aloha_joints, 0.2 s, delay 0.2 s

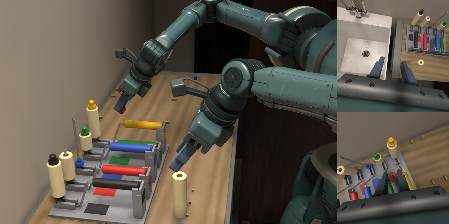R joints 109 69 -118 109 -120 74 87, 503 -417 192, 41 -35 -84, -65 -76 1, 24. L joints 122 39 -110 109 -84 56 35, 506 84 323, 44 -31 -84, -58 -82 0, 44. Torso joints 479. Base. Camera 758 752 807, -29 -83 -48, -94 34 -2
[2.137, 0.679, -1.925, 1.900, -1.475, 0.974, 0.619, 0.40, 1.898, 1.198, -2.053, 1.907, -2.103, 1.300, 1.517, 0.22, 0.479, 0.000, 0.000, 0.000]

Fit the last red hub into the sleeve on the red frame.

[2.141, 0.679, -1.920, 1.896, -1.466, 0.979, 0.613, 0.40, 1.847, 0.860, -2.032, 1.631, -1.998, 1.269, 1.574, 0.00, 0.476, 0.000, 0.000, 0.000]
